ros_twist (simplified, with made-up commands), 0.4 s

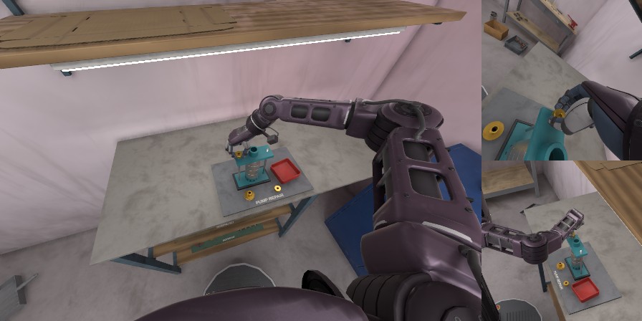R 490 -48 1095, 0 0 -100, 9 100 0, 16, tips 19 26 104, 20 52 105, 5 55 105, -8 34 49, -18 33 44. Base. Head -7 52. Camera 125 -11 1523, 62 -7 -78, -12 -99 0

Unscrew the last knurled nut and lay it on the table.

twist: {linear: {x: 0.002, y: 0.001, z: 0.007}, angular: {x: 0.00, y: 0.01, z: 0.05}}
gripper: {position: 0.000}
thumb: {thumb_x: 0.000, thumb_y: 0.000, thumb_z: 0.000}
index: {index_x: 0.002, index_y: 0.002, index_z: 0.002}
middle: {middle_x: -0.001, middle_y: -0.002, middle_z: 0.001}
ring: {ring_x: 0.000, ring_y: 0.002, ring_z: -0.002}
little: {little_x: 0.000, little_y: 0.003, little_z: -0.001}
cmd_vel: {linear: {x: 0.000, y: 0.000}, angular: {z: 0.000}}
head: {pan: 0.00, tilt: 0.00}
